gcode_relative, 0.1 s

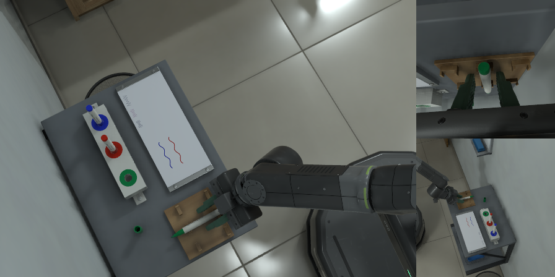R 572 -240 23, 67 8 -73, -12 99 0, 30. Base. Camera 614 -147 1181, -9 -21 -97, -93 37 0

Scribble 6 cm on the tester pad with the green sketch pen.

G91 G1 X0.0 Y0.0 Z0.0 A0.0 B0.0 C0.0 S0.5
